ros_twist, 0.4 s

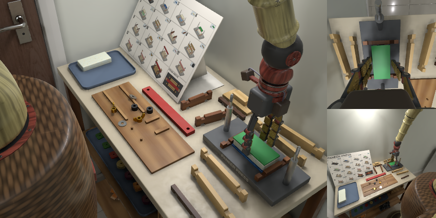R 625 -41 72, -1 0 -100, -99 -15 1, 63. Camera 140 -510 732, 32 69 -66, 91 -42 0

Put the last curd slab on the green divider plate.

twist: {linear: {x: -0.041, y: 0.023, z: 0.058}, angular: {x: -0.01, y: -0.01, z: 0.07}}
gripper: {position: 0.066}
